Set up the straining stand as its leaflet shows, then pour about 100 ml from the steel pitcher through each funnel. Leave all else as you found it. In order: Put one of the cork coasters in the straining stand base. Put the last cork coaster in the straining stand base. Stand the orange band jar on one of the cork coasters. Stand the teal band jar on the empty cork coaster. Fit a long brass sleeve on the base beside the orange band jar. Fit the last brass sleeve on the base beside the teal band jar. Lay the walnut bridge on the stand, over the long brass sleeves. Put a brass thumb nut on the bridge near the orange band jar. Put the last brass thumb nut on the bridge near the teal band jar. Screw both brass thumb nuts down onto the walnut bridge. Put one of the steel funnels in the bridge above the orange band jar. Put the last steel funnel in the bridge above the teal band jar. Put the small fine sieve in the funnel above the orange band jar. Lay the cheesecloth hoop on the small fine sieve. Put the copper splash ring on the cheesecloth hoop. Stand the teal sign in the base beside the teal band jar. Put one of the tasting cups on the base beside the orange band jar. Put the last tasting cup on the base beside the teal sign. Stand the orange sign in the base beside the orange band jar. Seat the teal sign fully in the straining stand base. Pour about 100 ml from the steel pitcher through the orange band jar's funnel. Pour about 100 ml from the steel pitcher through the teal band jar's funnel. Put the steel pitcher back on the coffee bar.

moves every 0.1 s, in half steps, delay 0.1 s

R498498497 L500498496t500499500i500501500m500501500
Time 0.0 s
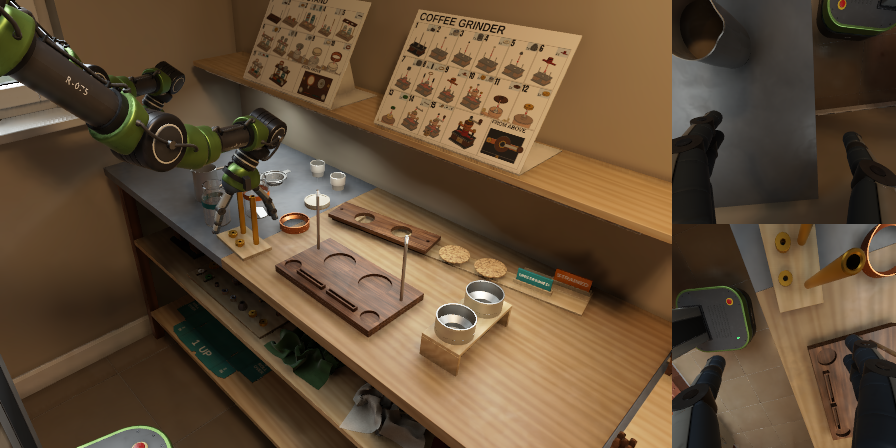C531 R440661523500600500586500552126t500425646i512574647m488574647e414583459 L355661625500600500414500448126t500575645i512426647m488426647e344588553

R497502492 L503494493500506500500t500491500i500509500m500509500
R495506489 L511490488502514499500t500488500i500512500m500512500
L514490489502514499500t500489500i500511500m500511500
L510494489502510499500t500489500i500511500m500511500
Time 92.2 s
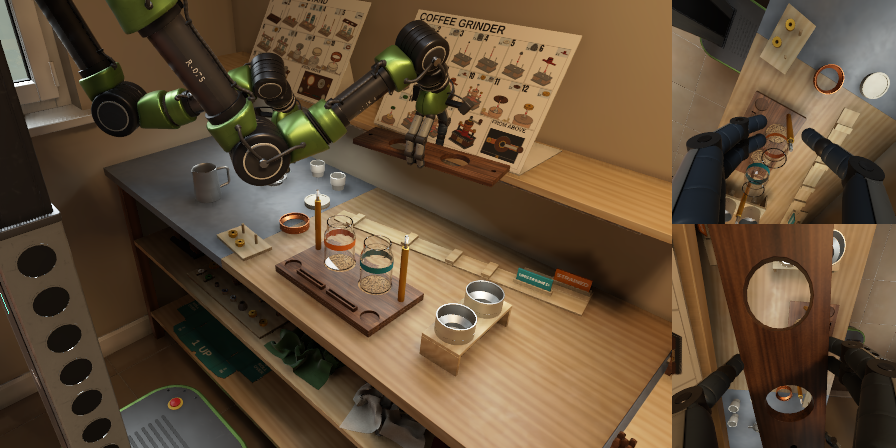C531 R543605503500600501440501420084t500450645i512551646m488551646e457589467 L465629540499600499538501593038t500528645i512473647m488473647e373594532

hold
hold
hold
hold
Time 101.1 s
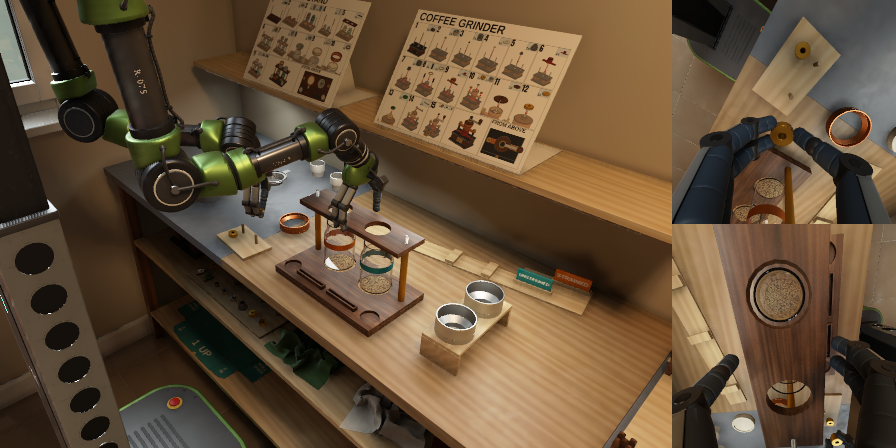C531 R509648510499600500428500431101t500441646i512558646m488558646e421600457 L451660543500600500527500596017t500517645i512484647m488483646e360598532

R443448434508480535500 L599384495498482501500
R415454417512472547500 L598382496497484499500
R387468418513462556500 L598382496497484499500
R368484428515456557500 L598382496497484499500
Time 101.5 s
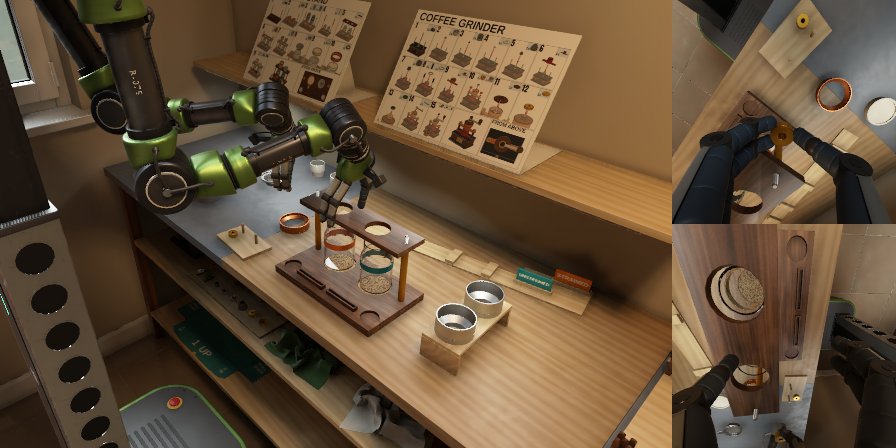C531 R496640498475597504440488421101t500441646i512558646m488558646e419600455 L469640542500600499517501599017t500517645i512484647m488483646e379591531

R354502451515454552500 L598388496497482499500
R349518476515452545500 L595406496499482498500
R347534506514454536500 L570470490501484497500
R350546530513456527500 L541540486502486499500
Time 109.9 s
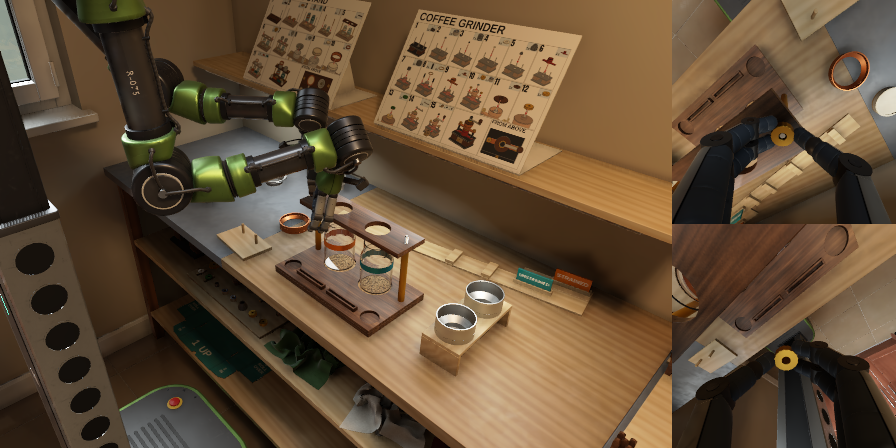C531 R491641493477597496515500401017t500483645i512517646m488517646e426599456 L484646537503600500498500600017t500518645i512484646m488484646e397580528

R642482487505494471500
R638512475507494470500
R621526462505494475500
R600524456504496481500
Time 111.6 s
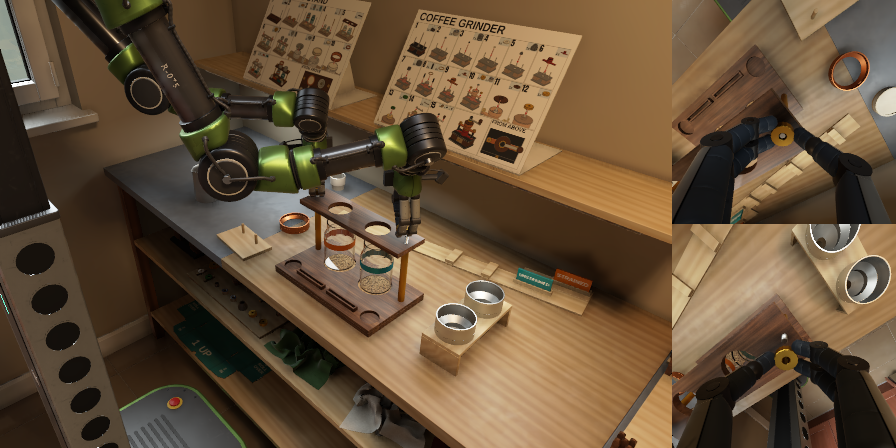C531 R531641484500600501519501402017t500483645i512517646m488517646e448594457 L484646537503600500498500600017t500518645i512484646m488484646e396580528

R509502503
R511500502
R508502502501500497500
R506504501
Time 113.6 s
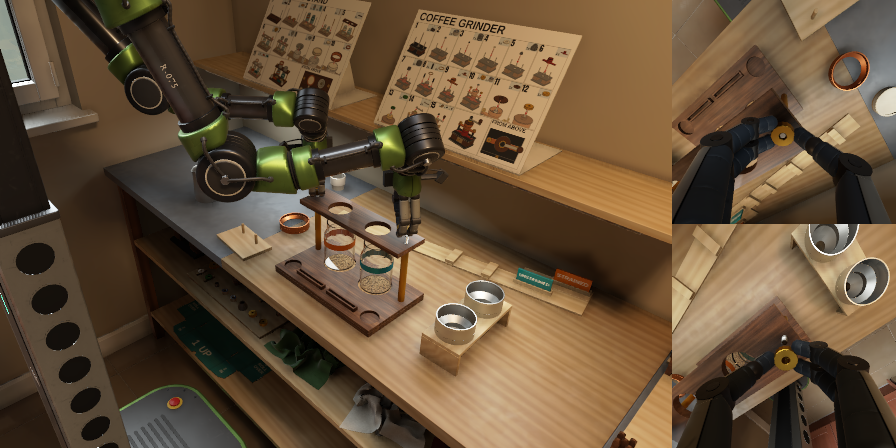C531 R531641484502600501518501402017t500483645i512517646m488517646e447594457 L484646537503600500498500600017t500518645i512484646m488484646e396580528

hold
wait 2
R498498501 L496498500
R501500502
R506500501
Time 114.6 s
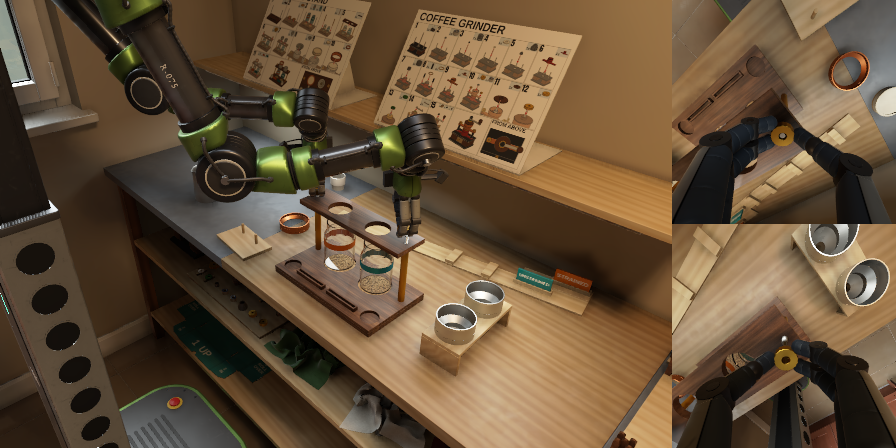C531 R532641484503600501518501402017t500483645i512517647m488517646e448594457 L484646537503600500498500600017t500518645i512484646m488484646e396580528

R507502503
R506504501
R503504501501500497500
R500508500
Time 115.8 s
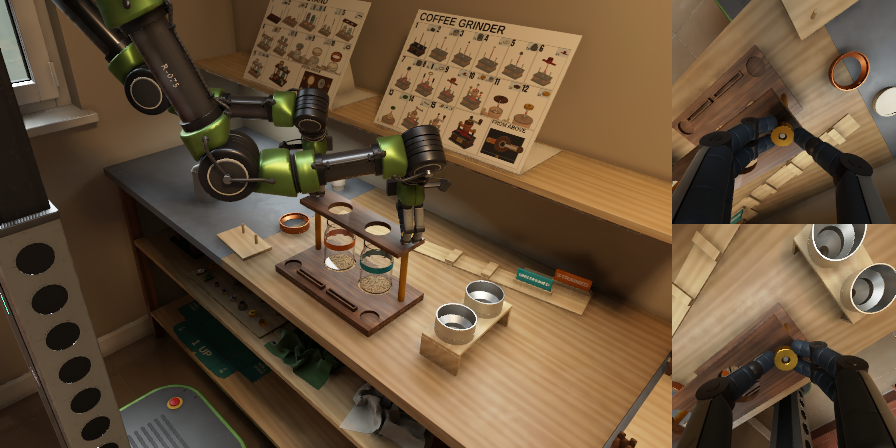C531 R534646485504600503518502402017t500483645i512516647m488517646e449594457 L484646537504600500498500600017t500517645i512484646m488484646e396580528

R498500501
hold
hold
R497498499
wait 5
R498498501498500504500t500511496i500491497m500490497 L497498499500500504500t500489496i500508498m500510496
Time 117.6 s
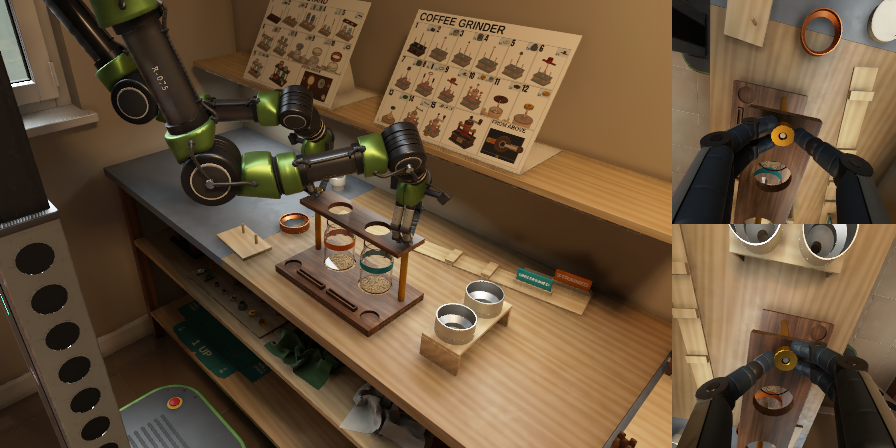C531 R534647485499600500444499417016t500483645i512516646m488516646e441596457 L484646537499600500570501572016t500518645i512484646m488484646e387586530

R499498498501606497500 L499498498499608498500
R499498498501574497500 L499498498501576497500
R499498498501540497500 L499498498501540497500
hold
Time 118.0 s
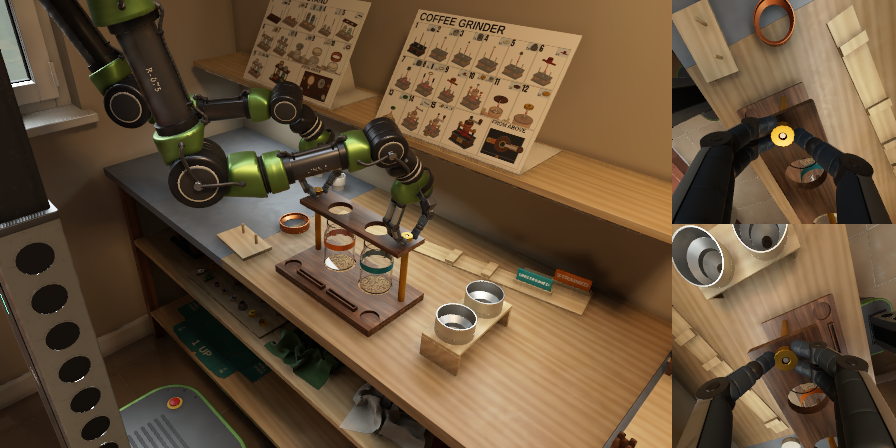C531 R535647484500600501408500461016t500483645i512516646m488517646e434598458 L485646537500600501598500521016t500518645i512484646m488484646e381590533

hold
hold
R497496499498494501500t500509497i500493498m500491497 L497496499500496500500t500491497i500507498m500507497
R497496499498484501500t500503499i500497499m500497499 L497494499500484500500t500497499i500502499m500503499
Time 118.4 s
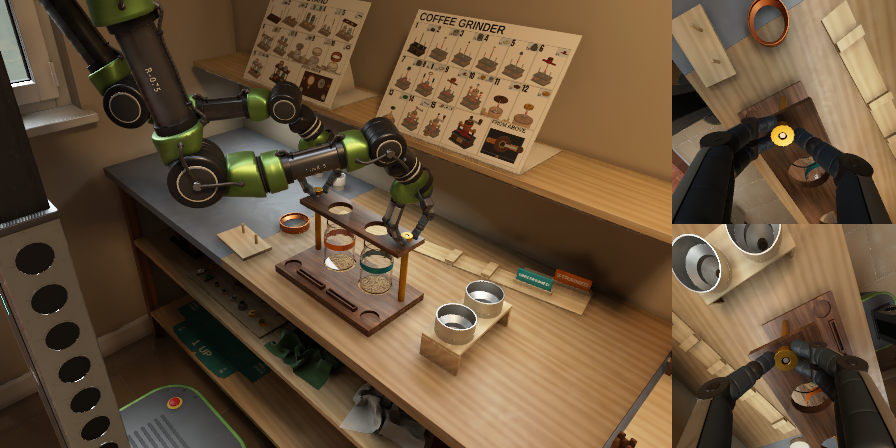C531 R535647484501600500407501462016t500483645i512516646m488517646e434598458 L485646537500600501598500519016t500518645i512484646m488484646e381590534

R498496501498454501500t500499500i500501500m500501500 L497496499500446500500t500501500i500499500m500499500
R497496499501422502500t500498500i500502500m500502500 L496496500500406500500t500502500i500498500m500498500
R497496499501398502500t500497500i500502500m500503500 L496496500500378500500t500502500i500498500m500498500
R497498502503388501500 L497498502500366500500i500498500
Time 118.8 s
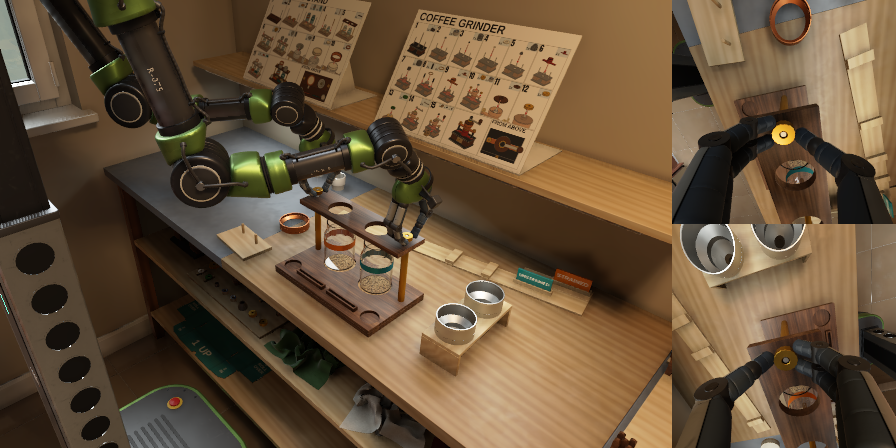C531 R535646484499600499428499430022t500480645i512518647m488519646e437597457 L484646537499600500580501560022t500521645i512482647m488482646e384589531

R498498504502386499500 L497498502502362499500
R496496505502386499500 L497498502503362501500
R497496502502386499500i500501500 L497496502503362501500
R495496503502386499500t500499500i500502500 L497496502503364501500
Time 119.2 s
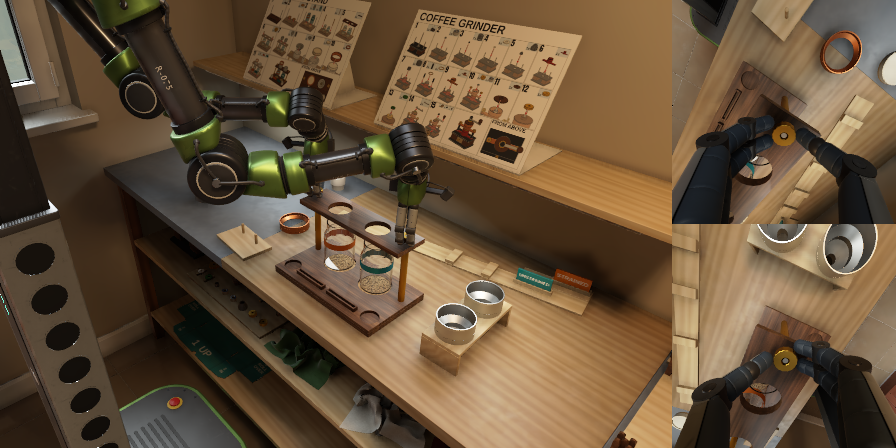C531 R534646485500600499489499401024t500479645i512519647m488520646e446595457 L484646537499600500510501600023t500521645i512481647m488481646e397580528

R496498500501386502500 L496496500500364500500
R496496500501392502500 L494496502500370500500
R496496500501424502500 L494496502501408502500
L494496502501452502500
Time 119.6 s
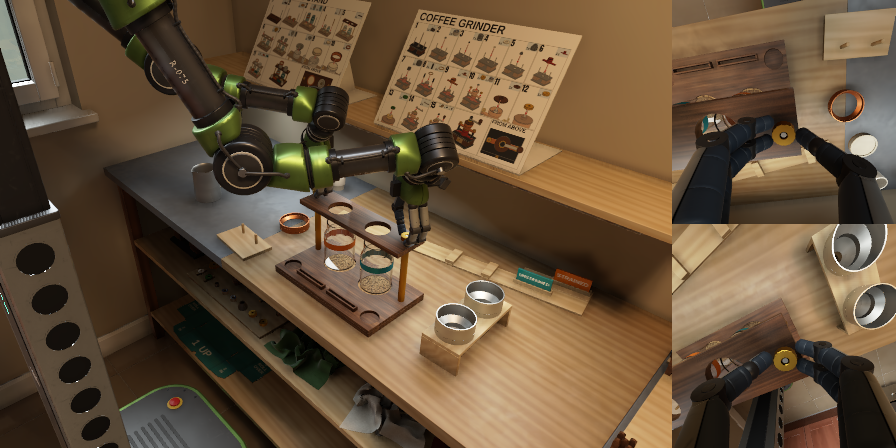C531 R534646485500600500549500413026t500478645i512521647m488520646e457590459 L484646537500600500439500579023t500521645i512481647m488481646e411566529

R496498500500488500500
hold
R494496499 Li500499500m500499500
L496496500m500498500
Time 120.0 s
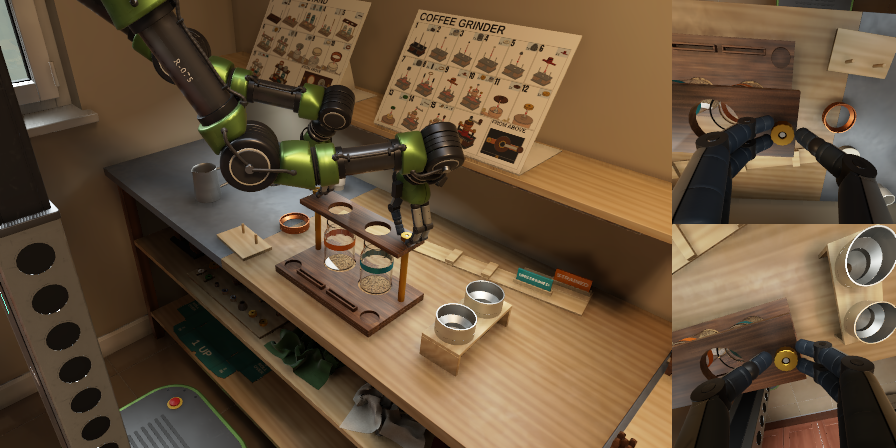C531 R534646485500600500554500416026t500478645i512521647m488520646e457590459 L484646537499600500434500575023t500521645i512481647m488481646e413564529

Lt500501500i500499500
Li500499500
R498498501t500503500i500496500m500496500 Lt500497500i500504500m500504500
R498498501t500504500i500495500 Li500505500
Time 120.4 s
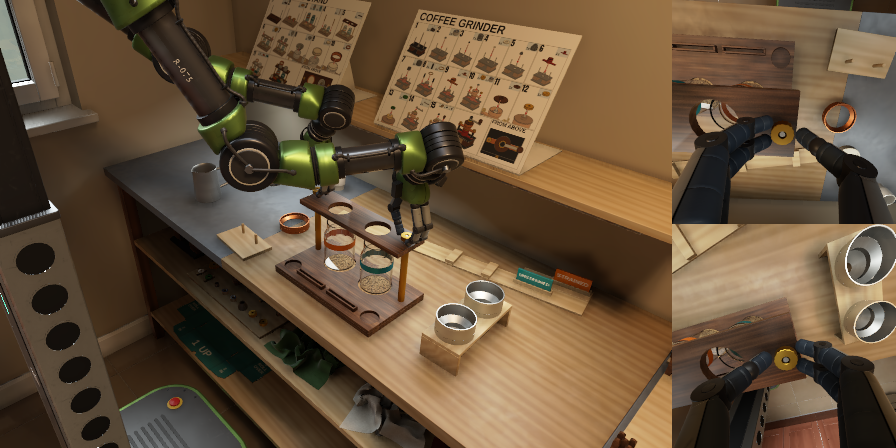C531 R534646485500600500554500416024t500479645i512520647m488520646e457590459 L484646537499600500434500575024t500521645i512480647m488480646e413564529

R498498501500506500500t500504500i500495500m500495500 L496498500500508500500i500505500m500504500
R498498501500538500500t500502500i500499500m500499500 L497498499500546500500t500501500i500501499m500499500
R498498501500576500500t500503499i500497499m500496499 L497500499500592500500t500495498i500505498m500503499
R498498501500604500500t500508497i500494497m500493497 L496500500499624498500t500489496i500508497m500507497
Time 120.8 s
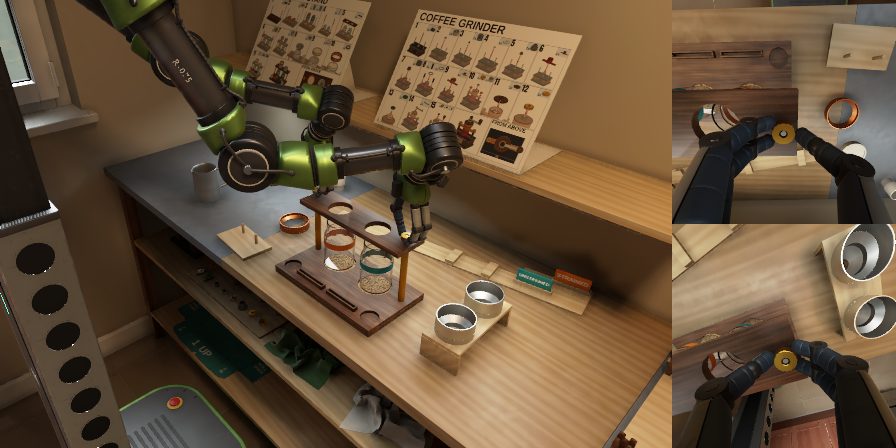C531 R535646485499600500537500407020t500481645i512517647m488519647e455591458 L485646537499600499453500588020t500520645i512483646m488483646e409569528

R497498499500614500500t500511495i500492496m500490496 L496498500501636497500t500486495i500510497m500509497
R497498499499616498500t500512495i500492497m500488496 L496496500502638499500
R497496499501616497500m500488496 L497496499502640499500i500510497
R497496499501616497500i500492498m500487496 L497496499502640499500m500508498
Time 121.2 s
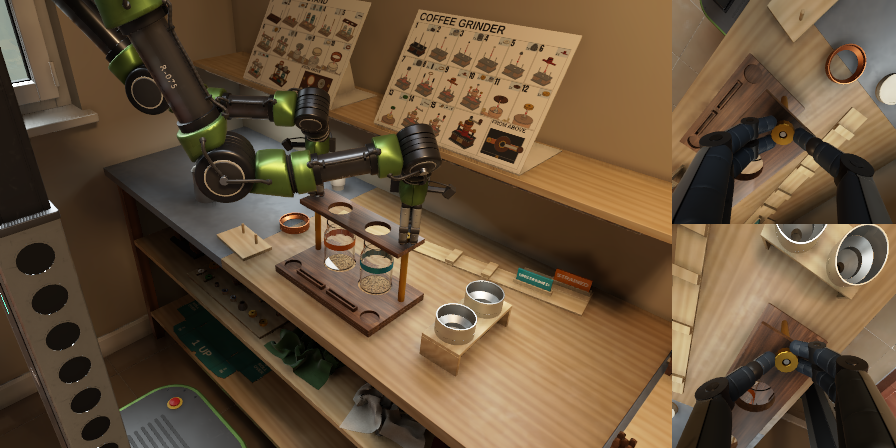C531 R535647485499600499478499403016t500483644i512515645m488519647e447594457 L485646537499600500523501597017t500518644i512484646m488485646e397580528

R496496500501616497500 L497496499501640497500m500508497
R496496500501614497500 L497496499501638497500
R496496500501608497500 L497498499499630498500
R497496502501578497500 L498496501498592497500
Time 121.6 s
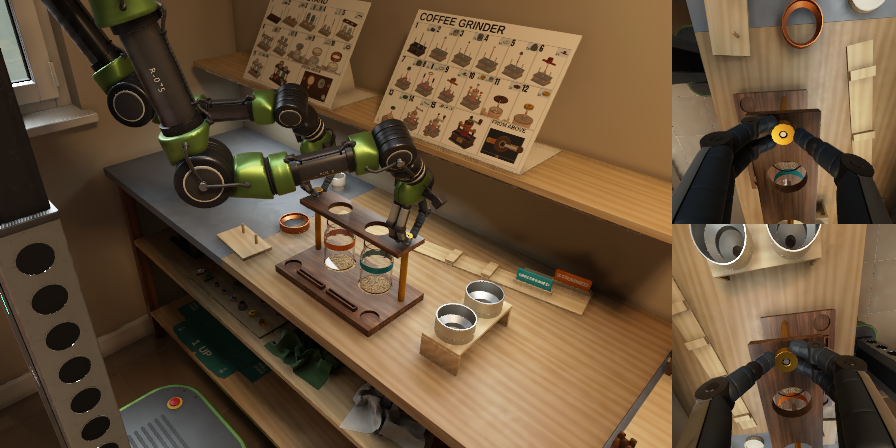C531 R535646484499600500416499446016t500483644i512514646m488518647e436598458 L485646537498600501592501540016t500518644i512484646m488485646e382589532

L498496501498550497500
hold
hold
R498496504 Lt500492497i500507497m500505498
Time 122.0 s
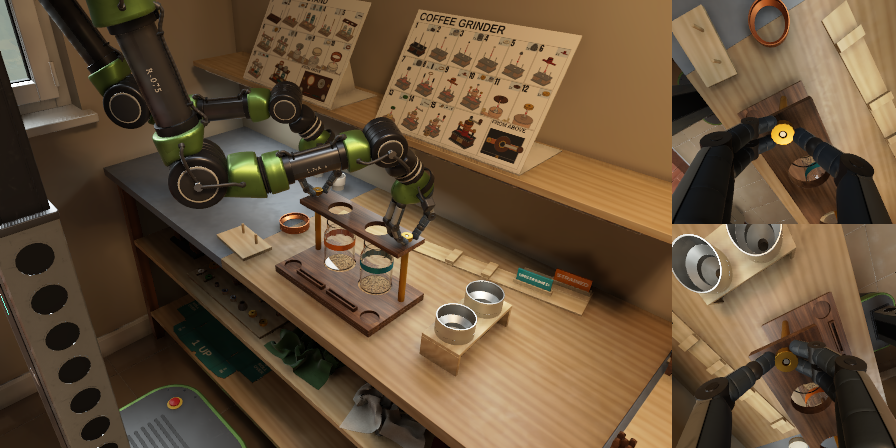C531 R535646484500600500408500462016t500483644i512515646m488518647e434598458 L485646537500600501598500519016t500518644i512484647m488485646e381590534

R497498502500500500500 Lt500493498
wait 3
R497496502500496500500t500510497i500493498m500488496 L498496501500496500500i500506498
R498496504500486500500t500504499i500497499m500495499 L497496502500486500500t500497499i500503499m500502499
R496496505498454501500t500499500i500501500m500501500 L497498502500448500500t500501500i500499500m500499500
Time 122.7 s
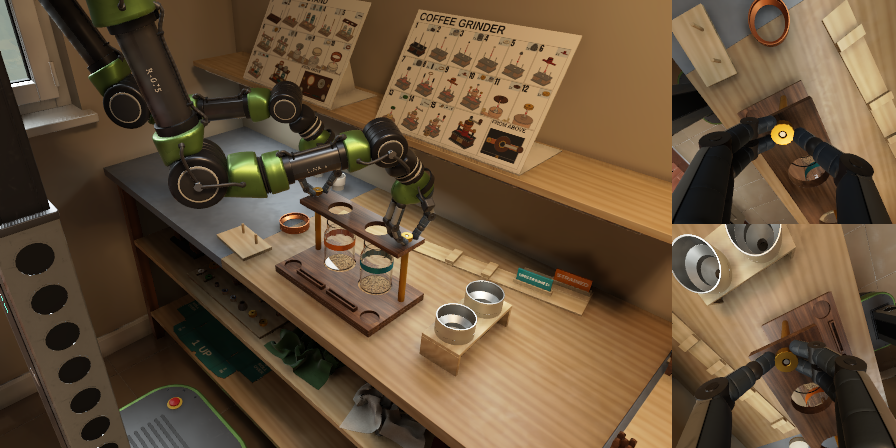C531 R535647484500600501408500462017t500483644i512515646m488518647e434598458 L485646537500600500598500520017t500518645i512483646m488484646e381590534

R496496505497420499500t500499500i500502500m500502500 L495498503500406500500t500502500i500498500m500498500
R496498505499396498500t500498500i500502500m500503500 L497498502500376500500t500502500i500498500
R498498504502388499500m500502500 L497498502502366499500m500499500
R499498503503386501500 L497498499502364499500
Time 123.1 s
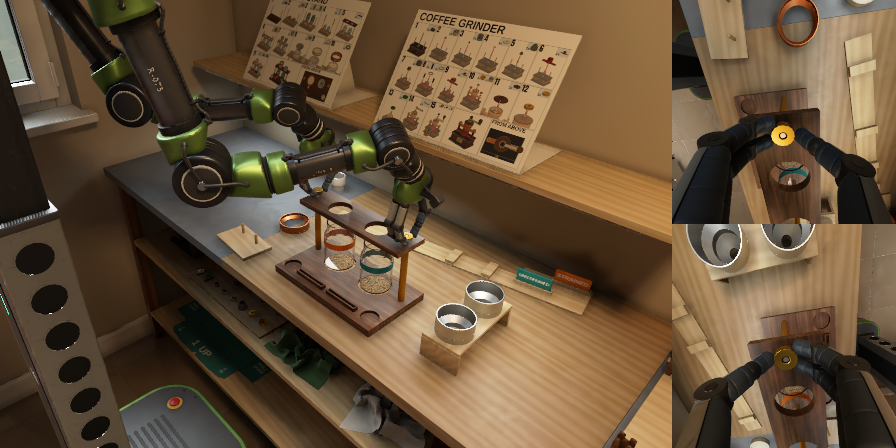C531 R534646485500600499435499424022t500481645i512519647m488521647e439597457 L484646537499600499573501568022t500520645i512481646m488481646e387587530

R498496501503386501500i500498499 L497498499503362501500
R498496501502386499500t500501500 L497498499503362501500
R497496502500386500500 L497496502503362501500i500498500m500499500
R497496502500386500500i500499500 L494496502500364500500
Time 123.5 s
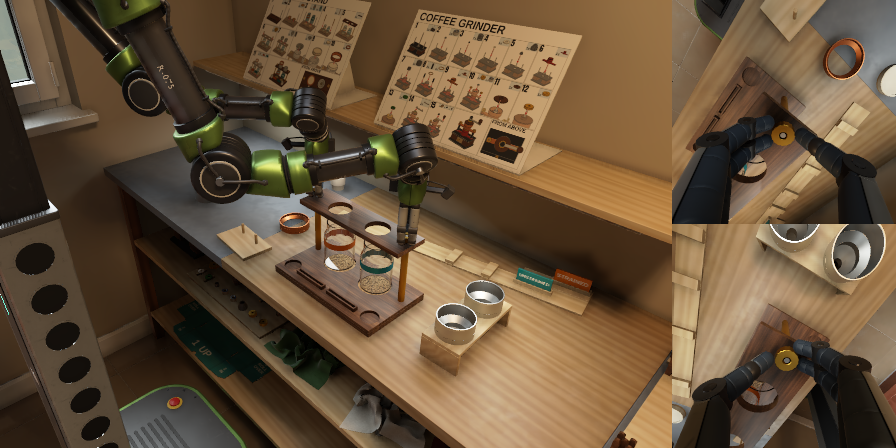C531 R535646485500600500497500400022t500481645i512518646m488521647e449593458 L484646537500600500499500600023t500521645i512481647m488481646e401577528

R494496502500392500500 L494496502500370500500i500499500
R494496502501424502500 L492496503501408502500
L494494502
hold
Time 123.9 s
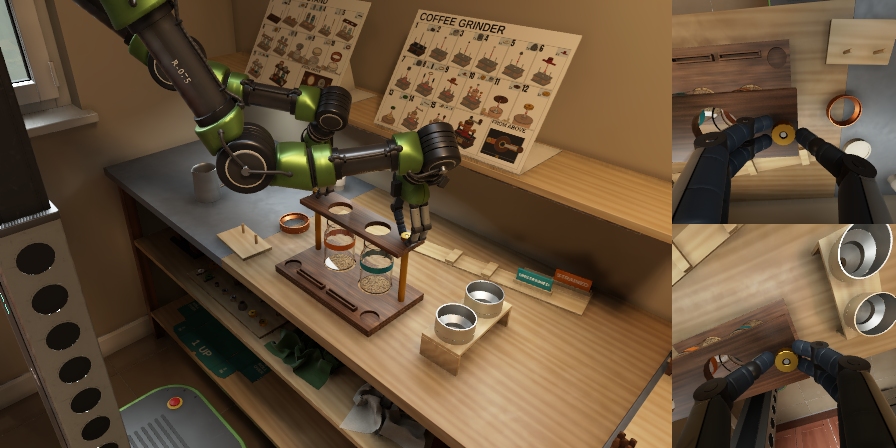C531 R534646485500600500552500414022t500481645i512518646m488521647e457590459 L484646537500600500436500577024t500521645i512479647m488480646e413564529

R497496499500498500500 Lt500501500
Lm500499500
R497498499
hold
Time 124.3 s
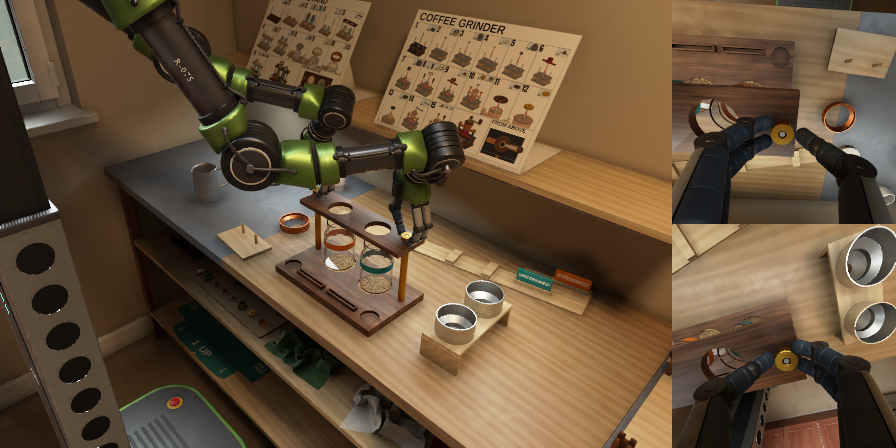C531 R534646485500600500554500416022t500481645i512518646m488521647e458589459 L484646537499600500434499575025t500522645i512479647m488480646e413564529

hold
hold
R496500500
hold
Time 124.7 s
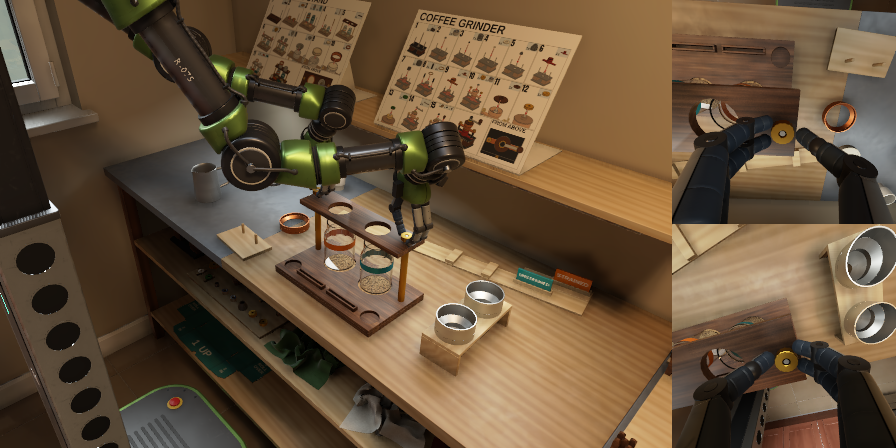C531 R534646485499600500554500416021t500481645i512518646m488521647e458589459 L484646537499600500434499575025t500522645i512479647m488479646e413564529

hold
R497498499
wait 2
Rt500503501i500501501m500494500 Lt500496500i500505500m500504500
hold
Rt500499500m500494499 Li500505500m500504500
R496498500t500503498i500496498m500497498 Lt500501500i500501499m500499500
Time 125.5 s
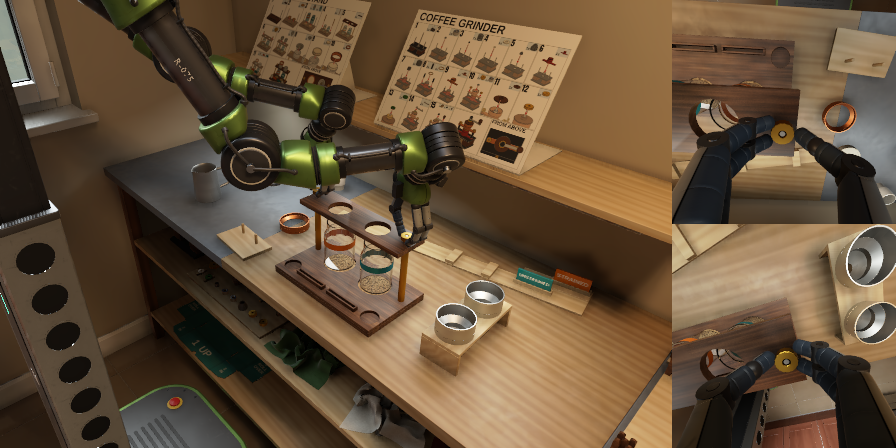C531 R534646485499600500554500416020t500482646i512518647m488519647e458589459 L484646537499600500434500575020t500519645i512482647m488482646e413564529

Rt500508496i500492497m500493497 Lt500496499i500504498m500502499
Rt500513495i500490496m500491496 Lt500491497i500507497m500506498
Rt500509497i500494498m500492497 Lt500488495i500509497m500509497
Lt500489496i500509497
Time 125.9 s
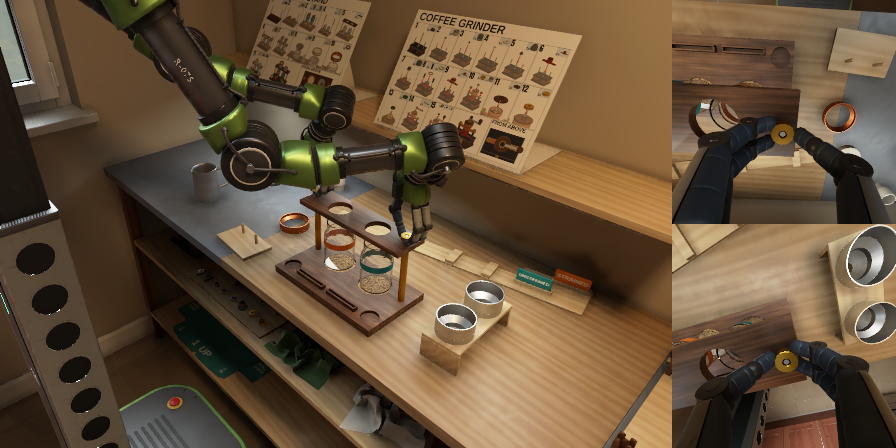C531 R534647485499600500554500416017t500484644i512516646m488519646e458590459 L484646537499600500434499575017t500518645i512483646m488483646e413564529

R497496499500522500500 L496498500499524498500t500492497m500506498
R497496499499558498500 L497498499499568498500t500493498i500508498
R499496498499592498500 L497498499499610498500
R497496499500610500500 L497498499502632499500t500491497i500509498
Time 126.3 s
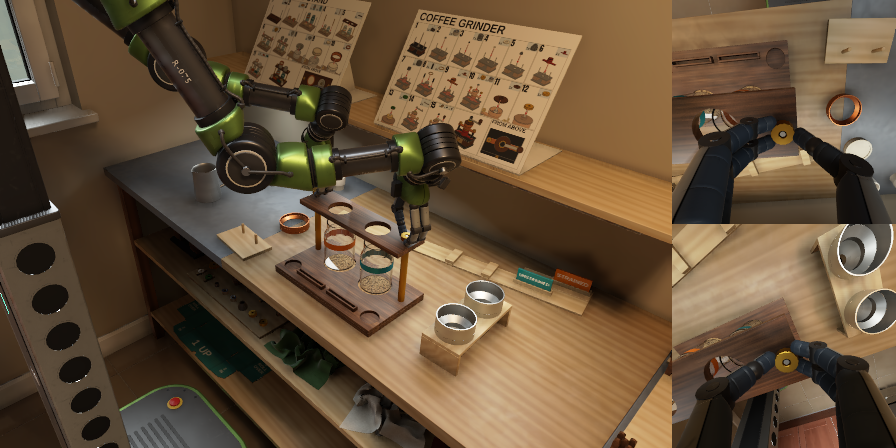C531 R534647485500600499529499404017t500483644i512516646m488519646e453592458 L484646537499600499461501592017t500518645i512483646m488484646e407571528

R499496498502616499500 L497498499502640499500t500489496i500509497m500507498
R499496498502616499500t500510497i500493498m500491497 L497498499502640499500t500488495i500510496
R497498499501616497500t500511496i500492498m500490497 L497498499502640499500
R497498499499616498500t500512495i500491497m500489496 L497498499501640497500
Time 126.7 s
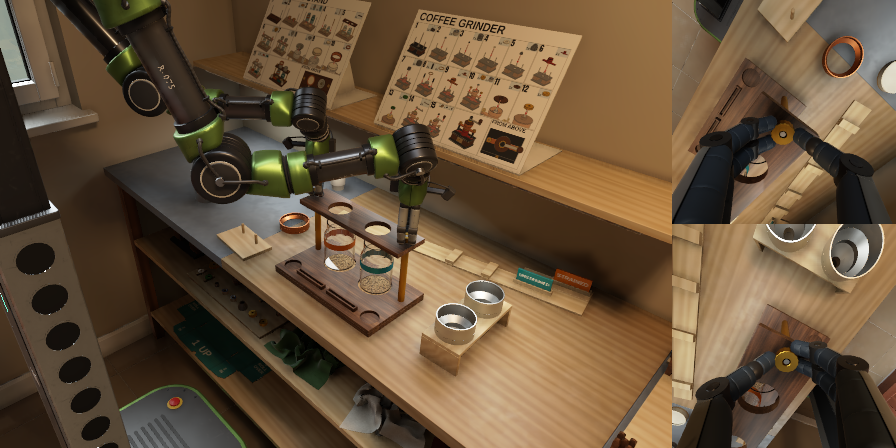C531 R535647485499600500469500405017t500484645i512516646m488519646e445595457 L485646537499600499533501594016t500518644i512484646m488484646e395581528

R497496499499616498500 L497498499501638497500m500508497
R497496499501614497500 L497498499501636497500
R497496499501594497500 L497498499501614497500
R496496500501560497500 L498496501500570496500
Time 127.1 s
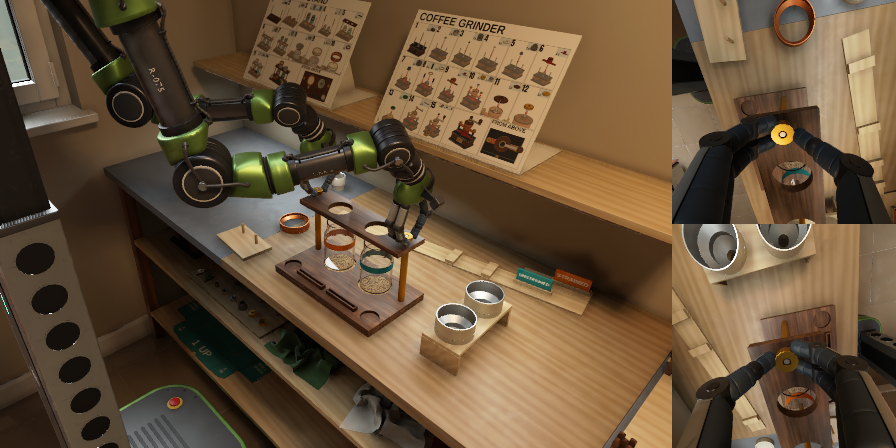C531 R535647484499600500413499451016t500484644i512516646m488518646e435598458 L485646537499600501595501532016t500517644i512484646m488484646e382590533

hold
R497496502 L498496501499508498500
hold
hold
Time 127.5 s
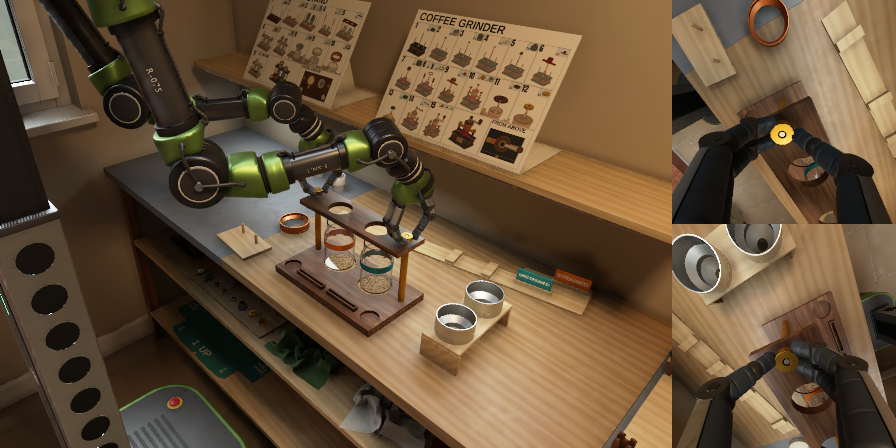C531 R535647484500600500407500462016t500484644i512516646m488518646e434598458 L485646537500600501598500519016t500517644i512483646m488484646e380590534

hold
R497496502500496500500t500506498i500495498m500494498 L497498502500496500500t500494498i500506498m500505498
R497496502500486500500t500501500i500499500m500499500 L496498500500486500500t500499500i500501500m500501500
R497496502500454500500t500499500i500501500m500501500 L496498500500448500500t500501500i500499500m500499500
R497498502500420500500t500498500i500502500m500503500 L494498502498406501500t500502500i500498500m500498500
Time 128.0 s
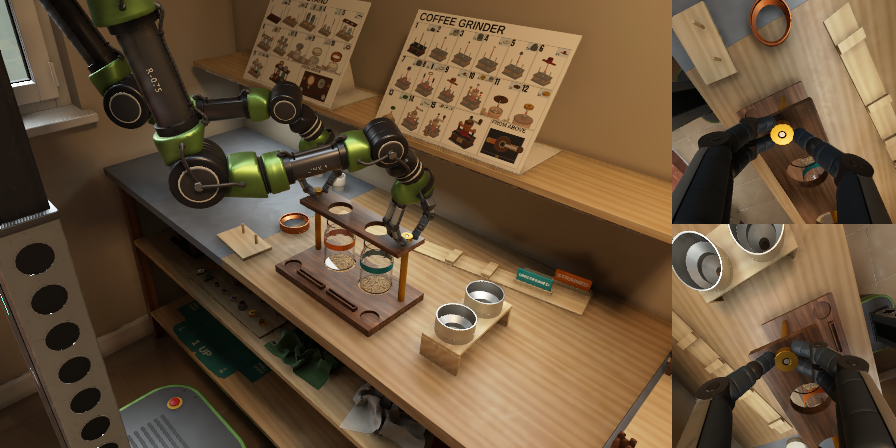C531 R535647484500600500411500454019t500482645i512517646m488519647e435598458 L485646537500600501596500529019t500519645i512483647m488483646e381590533

R497498502500396500500m500502500 L497498502500376500500
R497498502500388500500 L497498502502366499500
R497498502502386499500m500499500 L498498501502364499500
R498496504502386499500 L497498499502362499500
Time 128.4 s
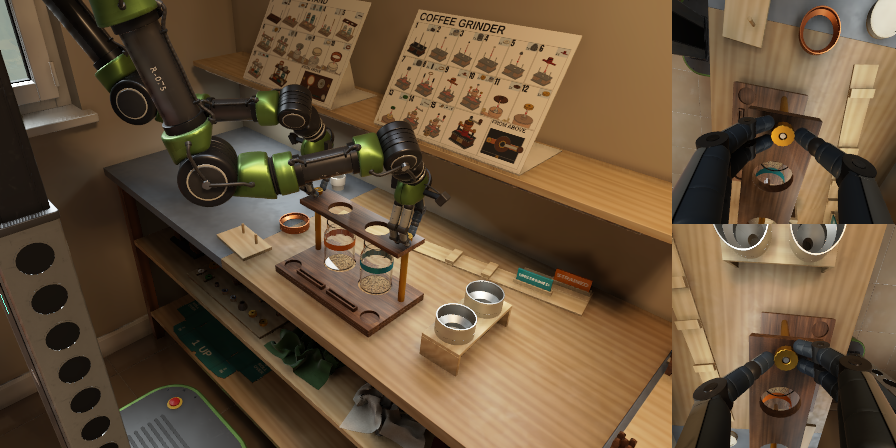C531 R534647485499600500456499410022t500481645i512519646m488521647e441596457 L484646537499600500549501587022t500520645i512481646m488481646e390585529

R498496501502386499500 L497498499502362499500
R497496502500386500500 L497496502503362501500
R497498502500386500500 L495496503501364502500
R495496503501394502500 L494496502501372502500t500499499
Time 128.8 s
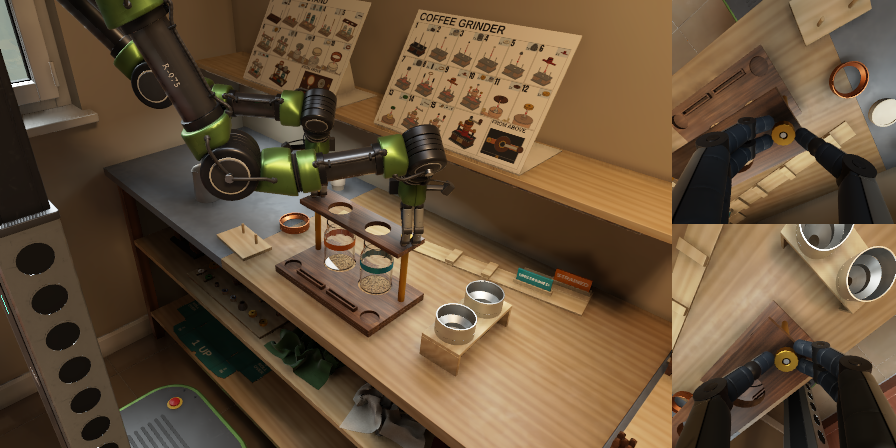C531 R534647485500600500523500403022t500481645i512519646m488520647e452592458 L484646537500600500469500595022t500520645i512481646m488481646e405573528

R496496500501426502500 L494494502501410502500
R496496500501462502500 L493494500501452502500t500499500
R496496500500488500500
R496496500 L493496500
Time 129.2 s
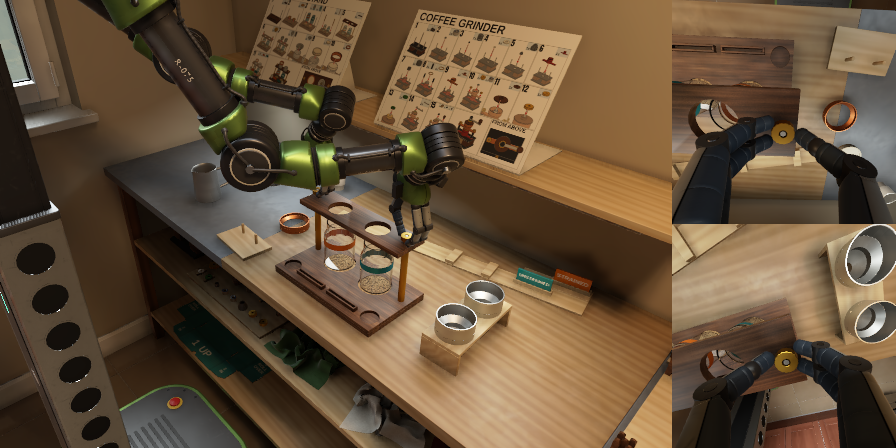C531 R534647485499600500554500416022t500481645i512519646m488520647e458590459 L484646537499600500434499575022t500520644i512481646m488481646e413564529

hold
Rm500500499
hold
Rt500503501i500496500 Lt500498501i500505500m500504501
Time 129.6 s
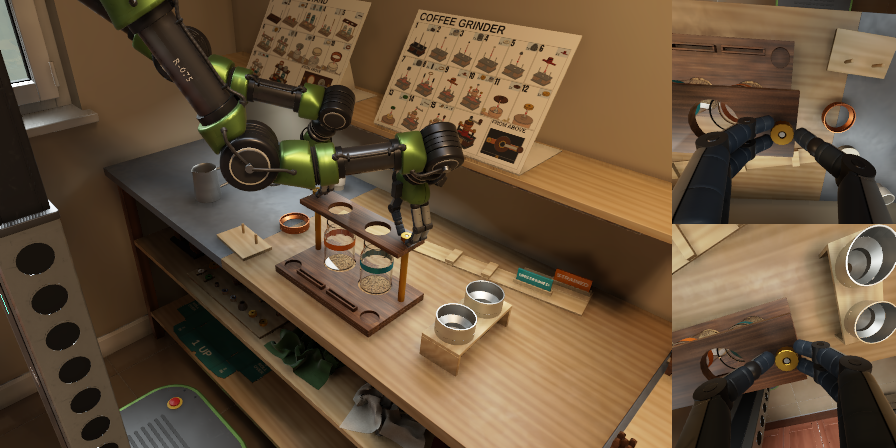C531 R534646485500600500554500416022t500481645i512519646m488521646e458590459 L484646537499600500434499575021t500519644i512481646m488481646e414563529

Rm500501500
Rt500499500i500501500 Lt500502501i500501500
Rt500503498i500498499m500496499 Lt500497499i500503499m500502499
Rt500509496i500494497m500492498 Lt500491496i500507497m500505497
Rt500512495i500491497m500490497 Lm500506497
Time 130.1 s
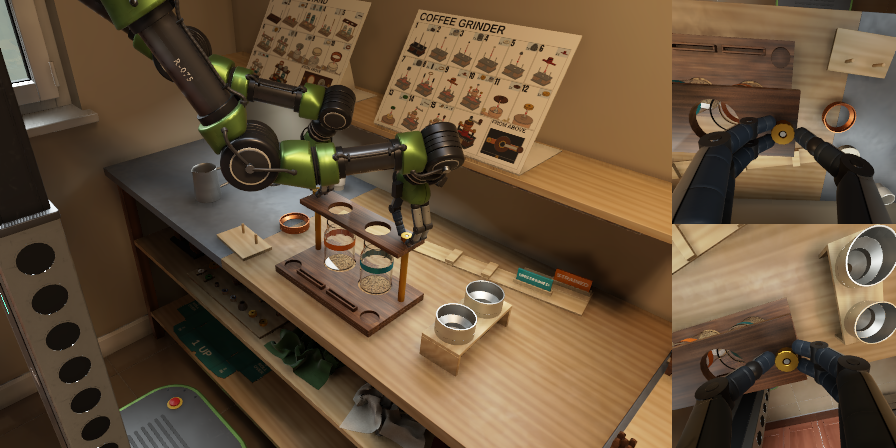C531 R534647485500600500554500416018t500483644i512516646m488520646e458590459 L484646537499600500434499575018t500518645i512483647m488484647e414563529

R497498499500520500500t500509497i500493498m500493498 L496498500499526498500t500491497i500508497m500507497
R497498499500558500500t500507498i500495499 L497498499499570498500t500492498
R497498499500592500500 L497498499499610498500m500507498
R497496499500610500500 L497498499502632499500t500491497
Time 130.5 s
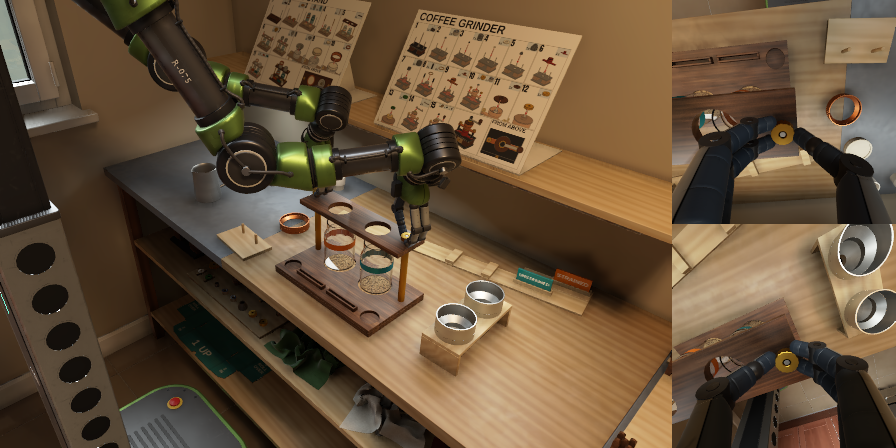C531 R535647485499600500529500404017t500484644i512515646m488520646e453592458 L484646537499600499462501592017t500518645i512483646m488484646e407571528

R499498498500614500500m500493498 L497498499502638499500t500489496i500509497m500507498
R499498498499616498500t500509497i500493498m500492498 L497498499502640499500t500488496i500510497m500509497
R496498498501616497500t500510496i500492497m500491498 L497498499501640497500i500511497
R496498498501616497500t500511495m500490497 L497498499501640497500
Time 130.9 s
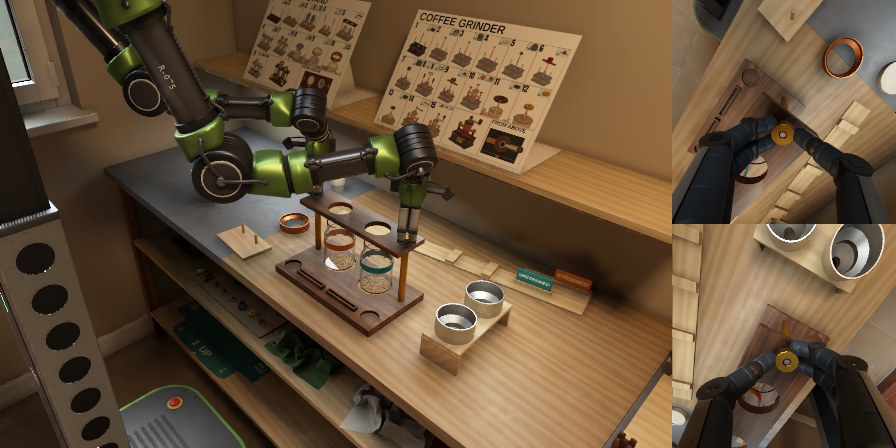C531 R535647485499600499461499408016t500484644i512515646m488519646e443596457 L485646537499600500542501591016t500518645i512484646m488485646e391584529

R496498498501616497500t500511496 L497498499501638497500t500487495
R496498498499614498500m500491497 L497498499499636498500
R496496500501596497500 L497498499501614497500
R497496502501560497500 L497498499500572496500
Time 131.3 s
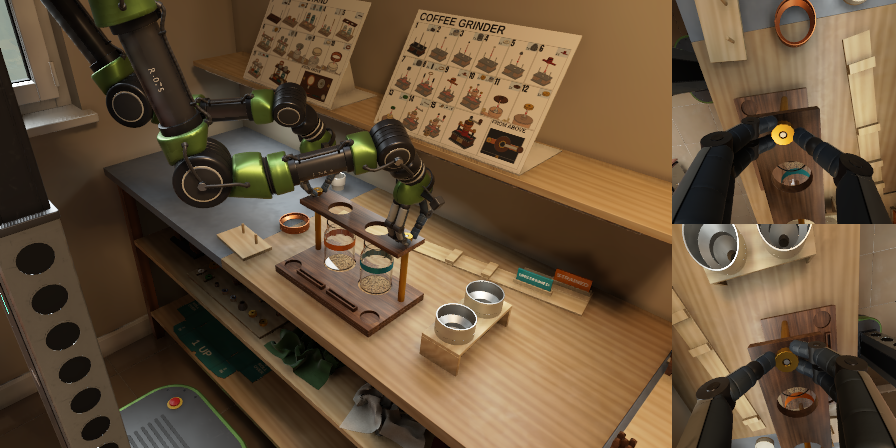C531 R535647484499600500413499451016t500484644i512515646m488519646e435598458 L485646537499600501594501533016t500518645i512484647m488485646e382590533

hold
hold
L498498501t500492497i500507497m500506498
hold
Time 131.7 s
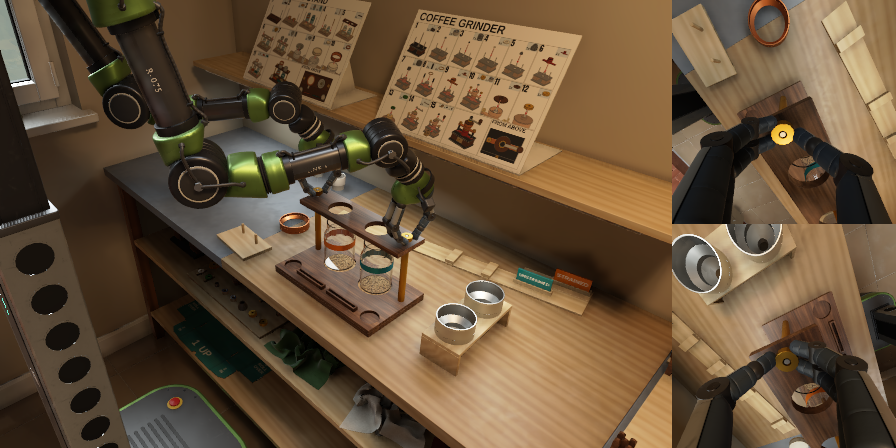C531 R535647484500600500407500462016t500484644i512515646m488519646e434598458 L485646537500600501598499520017t500518645i512484647m488484646e380591533

R497498502500498500500t500506498i500496499m500495499 Lt500495499i500504499m500503499
R497498502500494500500t500501500i500499500m500499500 L496498500500496500500t500499500i500501500m500501500
R497498502500474500500t500499500i500501500m500501500 L496498500500472500500t500501500i500499500m500499500
R495498503498440501500t500498500i500502500m500502500 L496498500498430501500t500502500i500498500m500498500
R495498503498410501500 L497500502498392501500t500502500
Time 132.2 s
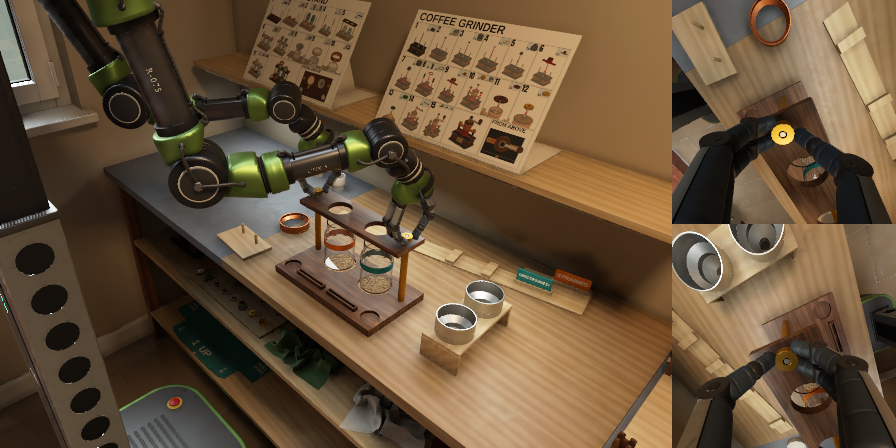C531 R535647484500600501409500458018t500483645i512516646m488520646e434598458 L485646537500600501597500524019t500519645i512483647m488483647e380590533

R497498502500392500500 L498498501500372500500i500498500m500498500
R497498502502388499500m500499499 L498498501503364501500t500500499
R498498501502386499500i500499499 L498496501502364499500t500499500i500498500
R497498502502386499500t500500499m500498500 L498496501502362499500i500498500m500499500
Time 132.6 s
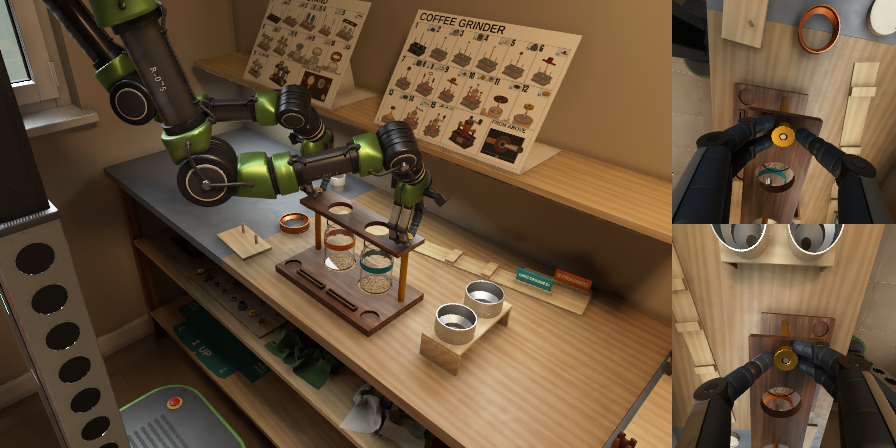C531 R534647485500600500455499411022t500481645i512518646m488521646e442596457 L484646537499600499551501586023t500521645i512481647m488481647e391584529

R497496502500386500500 L497496502502362499500t500501500
R495496503500386500500 L496496500503362501500t500501500m500499500
R497496502500386500500 L494496502501364502500
R497496502501404502500 L494496502501384502500m500499500
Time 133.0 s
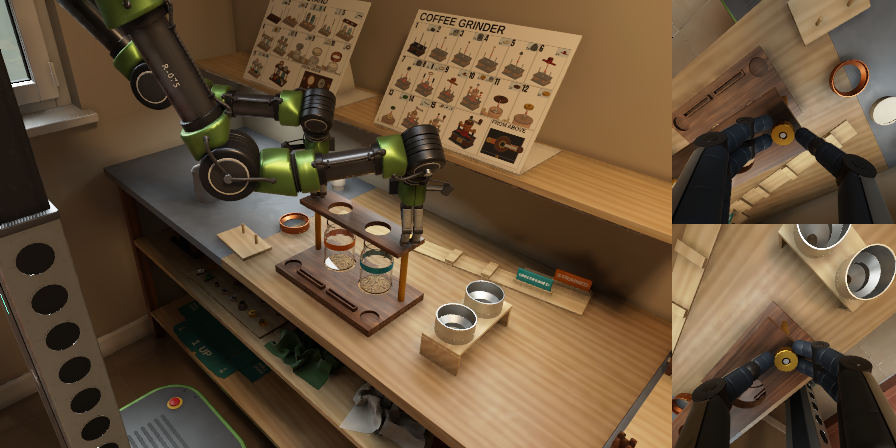C531 R534647485500600499521499402021t500481644i512518646m488520646e453592458 L484646537500600500471500596025t500521645i512479647m488480647e406572528

R497496502501440502500 L494494502501428502500
L494496502501468502500t500501500
hold
hold
